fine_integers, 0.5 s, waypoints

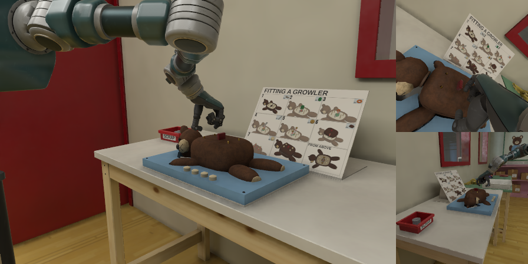R 443 -342 115, 1 1 -100, 88 -48 0, 28, tips 16 17 107, 16 77 108, 6 43 74, -10 40 64, -22 40 58. Base. Camera -388 -809 308, 84 51 -20, 52 -86 -2
44281,-34169,11493,-26962,-16035,-214,2778,1593,1708,10683,1636,7667,10809,629,4306,7376,-982,4008,6355,-2171,4011,5800,0,0,0

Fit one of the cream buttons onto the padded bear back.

36750,-31213,6972,-29331,-11300,149,2846,1608,1698,10685,1637,7673,10805,630,4331,7347,-981,4007,6586,-2166,3900,5924,11,7,3
